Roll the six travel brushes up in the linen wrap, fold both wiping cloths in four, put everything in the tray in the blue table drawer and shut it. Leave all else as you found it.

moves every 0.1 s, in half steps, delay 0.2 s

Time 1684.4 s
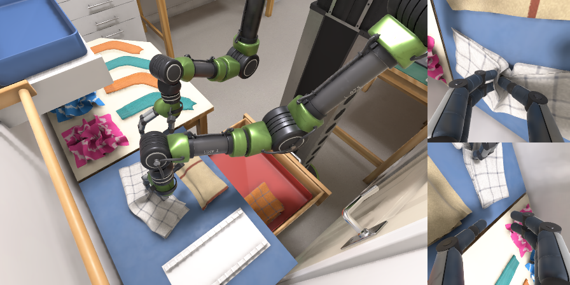C556 R443664372442571459426433489041t500470645i512528646m488528647e524646444 L447680330457588522559545433000t500507642i512490644m488492645e544629349

R492500477495514489500t500496500i500504500
R488502469495518487500
R483502461494520484500
R483500458494524484500
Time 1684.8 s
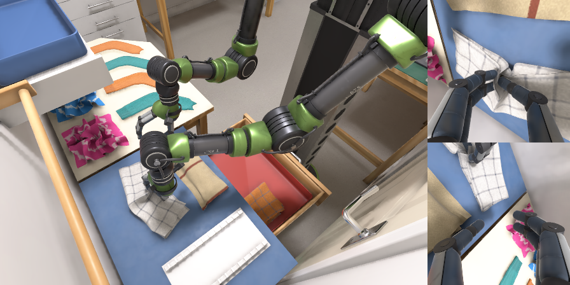C556 R441665368443573462422437496050t500466645i512533646m488533647e520645441 L447680330457588522559545433000t500507642i512490644m488492645e544629349

R484500457493524483500
R484500457493524483500
R483500458493524483500
R481500457493524483500
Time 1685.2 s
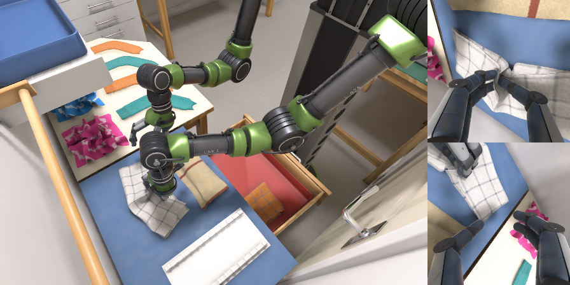C556 R438665361446578467416446510050t500466645i512533646m488533647e514643434 L447680330457588522559545433000t500507642i512490644m488492645e544629349

R481500457493526483500
R481500457491526481500
R483500458491524481500
R483500458493524483500
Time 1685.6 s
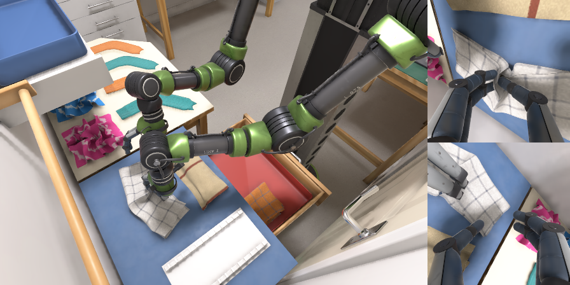C556 R435666354450582472414455524050t500466645i512533646m488533647e509641430 L447680330457588522559545433000t500507642i512490644m488492645e544630349

R484502457494524481500
R485502455496524482500
R488502455496524482500
R490502456497524480500
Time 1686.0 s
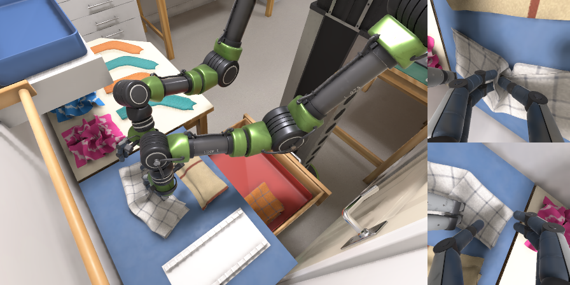C556 R431667346456586476414467539050t500466645i512533646m488533647e503637424 L447680330457588522559545433000t500507642i512490644m488492645e544630349

R492504455498524479500
R494506454499522480500 Lt500494498i500505498m500507497
R500508451502522480500 Lt500492497i500507498m500508497
R504512449505522479500t500496500
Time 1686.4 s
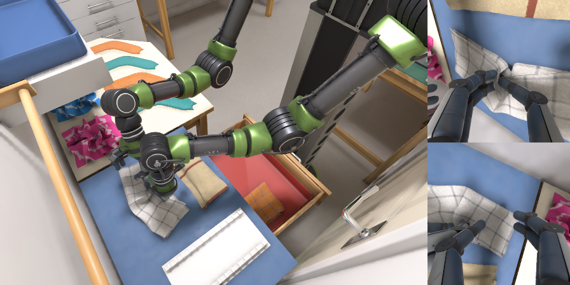C556 R429667338464591481418478553047t500469645i512533646m488533647e497633417 L447681330458588522559545433000t500507642i512490645m488493645e545630349

R506512453505522479500t500496500 Lt500491496m500508496
R504508453505522479500t500498500 Lt500493497i500506498m500507496
R504508453505520479500t500501500 Lt500497499i500502499m500504498
R505508455506520477500t500501500 Lt500499500i500501500m500503499
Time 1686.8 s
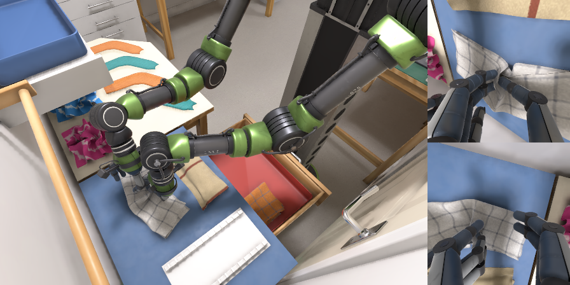C556 R429670329475596488423488563051t500465645i512533646m488533647e491626409 L447680330457588522559546433000t500507643i512490645m488492646e545630349

R506508457505520479500
R503506461504518481500 Lt500498500
R503504468503514485500
R503502478501510488500 Li500502499
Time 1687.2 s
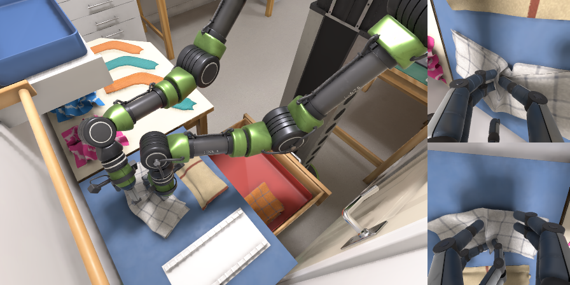C556 R430672320489599495432496573051t500465645i512533646m488533647e484615399 L447680330457588522559545433000t500508643i512489646m488492646e544630349

R503500490500506493500
Li500503499
R502498501
hold
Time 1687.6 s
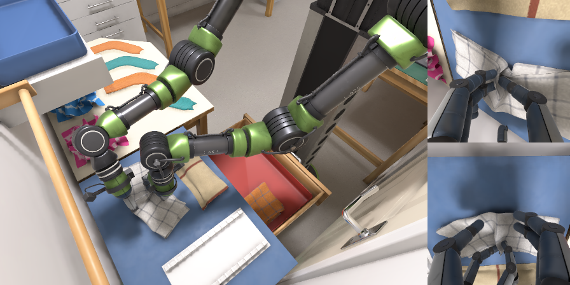C556 R430672317494600496435499576051t500465645i512533646m488533647e481609396 L447680330457588522559545433000t500508643i512489646m488492646e545630349

hold
hold
hold
R502498504
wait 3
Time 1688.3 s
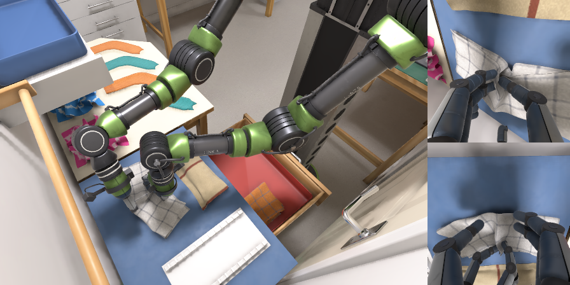C556 R430672317494600496435499576051t500465645i512533646m488533647e482610396 L447680330457588522559545433000t500508643i512489646m488492646e545630349

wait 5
R503500502t500503500i500498500m500498500
R503502502m500497500
R506506502i500498500m500498500
R508508503501500498500t500504499i500497499m500496499
R509512501t500501500i500499500m500499500
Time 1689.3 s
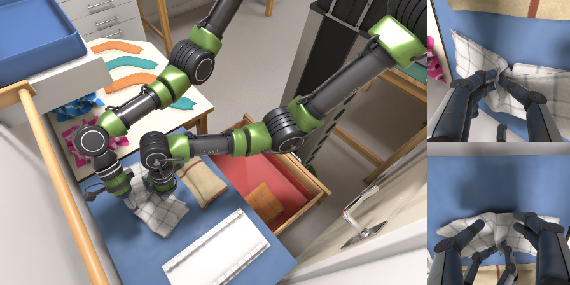C556 R431673317494600496435499576048t500467645i512532646m488532647e482610396 L447680330457588522559545433000t500508643i512489646m488492646e545630349

R508512503
R508514503
R508514503t500499500
R508514503501500498500
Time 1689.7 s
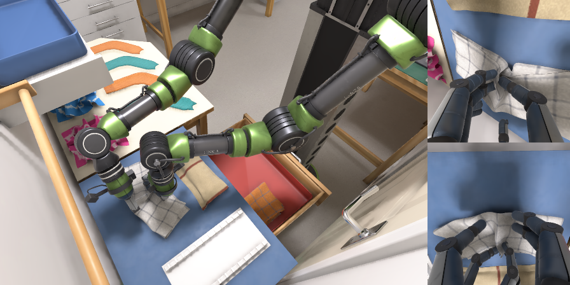C556 R431675317495600496435499576044t500469645i512530646m488530647e482610396 L447680330457588522559545433000t500508643i512489646m488492646e545630349

R506514502
R504514501
R503514502
R503514502
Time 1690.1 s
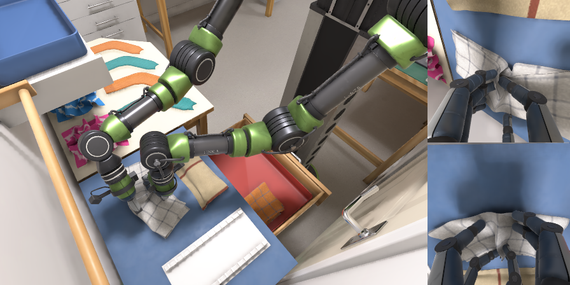C556 R432678318496600497435499576045t500468645i512531646m488530647e482610396 L447680330457588522559545433000t500508643i512489646m488492646e545630349

R503514502
R503514502
R503512502
R502508501
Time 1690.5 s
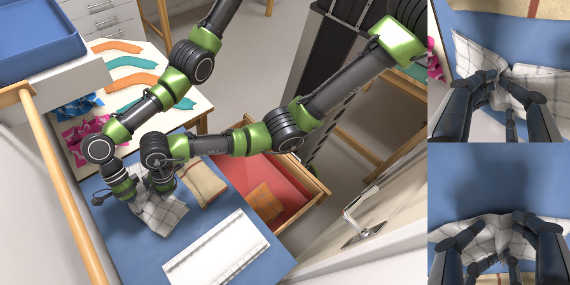C556 R433681318496600497435499576045t500468645i512531646m488530647e481609396 L447680330457588522559545433000t500508643i512489646m488492646e545630349

R502506501
hold
Rm500501500 Lt500497499
hold
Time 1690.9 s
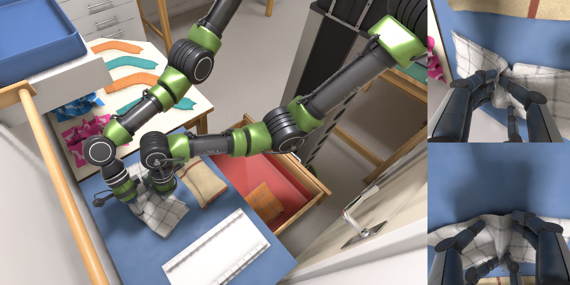C556 R432683318496600497435499576045t500468645i512531646m488530646e481608395 L447680330457588522559545433000t500508643i512489646m488492646e544630349

Lm500504498
hold
Rt500504500i500496500m500497500
Ri500495500m500496500
Rt500504500
Rt500504500i500495500m500496500
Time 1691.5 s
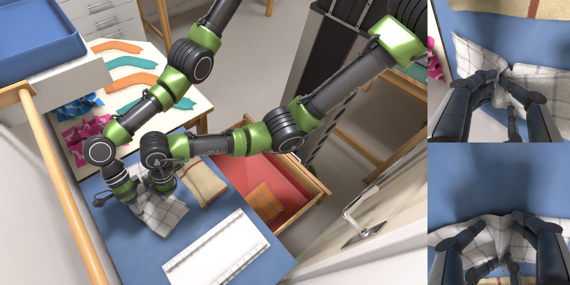C556 R432683318496600497435499576042t500470645i512529646m488529646e481608395 L447680330457588522559545433000t500507643i512489646m488492646e544630349

Rt500504500i500496500
Rt500504500i500495500m500496500 Lm500504499
Rt500504500i500496500
Rt500504500i500496500m500497500
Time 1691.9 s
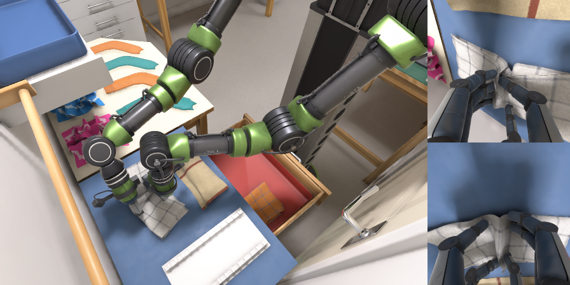C556 R432683317496600497435500576033t500474645i512524646m488526646e481608395 L447680330457588522559545433000t500507643i512489646m488492646e544630349

Rt500504500i500495500m500497501
Rt500504500m500497501
Rt500504500i500495500m500497500
Rt500504500i500495500m500496500
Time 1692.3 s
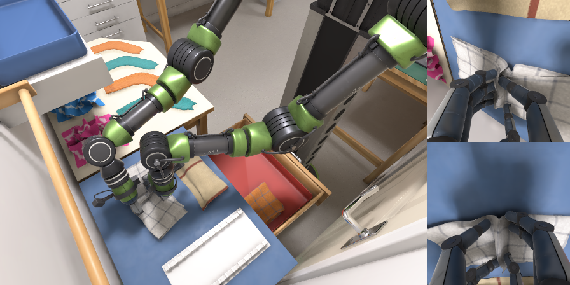C556 R432683317496600497435500576025t500479645i512519646m488523646e481608395 L447680330457588522559545433000t500508644i512489646m488492646e544630349

Rt500504500i500495500m500496500
Rt500504500i500495500
Rt500504500i500495500m500496500
Rt500504500i500495500
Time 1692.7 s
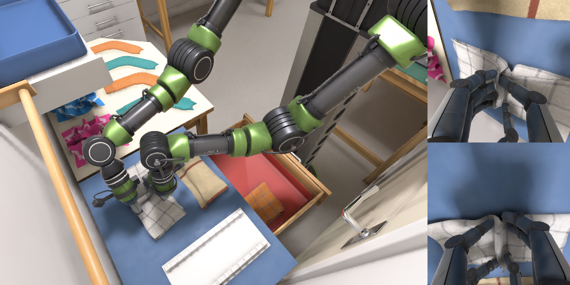C556 R432683318496600497435499576017t500483645i512513646m488520646e481608395 L447680330457588522559545433000t500508644i512489646m488492646e544630349

Rt500504500i500495500m500496500
Rt500504500i500495500
Rt500504501i500495500m500496501
Rt500504501i500495500
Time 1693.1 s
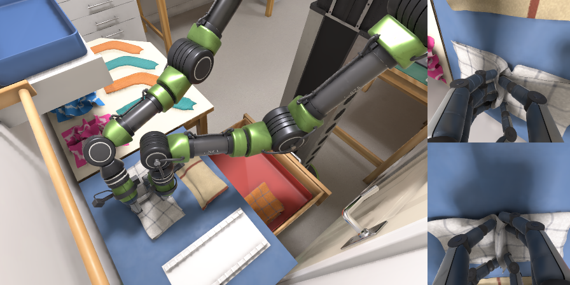C556 R432683317496600497435500576007t500488645i512507647m488516646e481608395 L447680330457588522559545433000t500508644i512489646m488492646e544630349

Rt500504500i500494499m500496500
Rt500506500i500495500m500494500
Rt500501499i500495499
Rm500494500
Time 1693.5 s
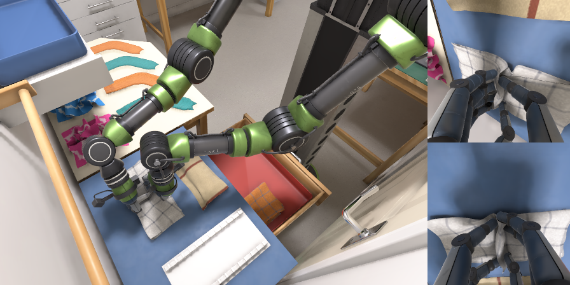C556 R432683317496600497435500576002t500490646i512505647m488514647e481608395 L447680330457588522559545433000t500508644i512489646m488492646e544630349

Ri500497498m500493499
Rm500493499
Rt500501500m500494500
Rm500494499
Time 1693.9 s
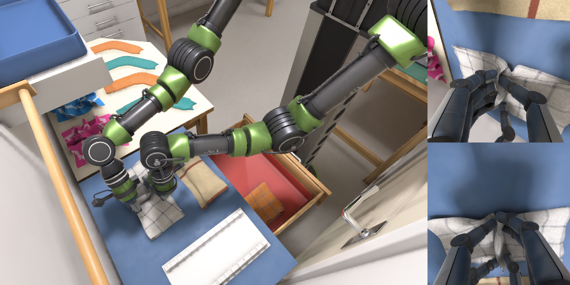C556 R432683318496600497435500576000t500489646i512503648m488509647e481608395 L447680330457588522559545433000t500508644i512489646m488492646e544630349

Rt500506498i500494498m500496498
Rt500512495i500489496m500492496
Rt500517492i500486493m500488494
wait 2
Rm500489495
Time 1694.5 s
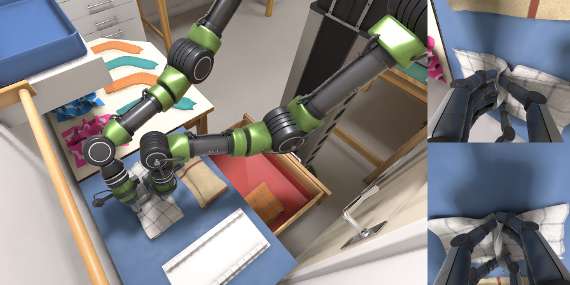C556 R432683317496600497435500576000t500490646i512503647m488506646e481607395 L447680330457588522559545433000t500508644i512489646m488492646e544630349

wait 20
R504502505t500517492i500485493m500488494 L502498501t500496499i500503499m500505498
R504500505502500501500m500487494 L502496501
R504494505 L502492501i500504499
R505490506500500503500t500518491 L502490501499500502500
R505484503 L502486501m500506498
R505482503 L503486502t500496498
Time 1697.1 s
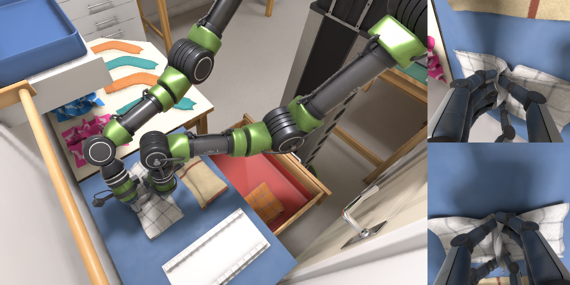C556 R432683318495600497435499576000t500490645i512503647m488506646e481608395 L447680330457588522559545433000t500507644i512489646m488492646e544630349

R503480502500502503500 L503486502499500502500
R503482502500502503500t500517492 L502488501
R503480502 L502486501499500502500
R503480502500500503500 L502486501
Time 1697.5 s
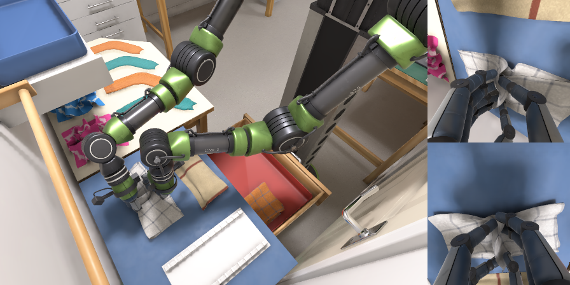C556 R433680318494600497435498576000t500491645i512503647m488505646e483611397 L447678330457588521559545433000t500507644i512490646m488492646e545630350

R503482502500500503500 L503486502499500502500
R503482502 L504486501
R503480502499500502500 L503486500
R503480502499502502500 L502486501499500502500
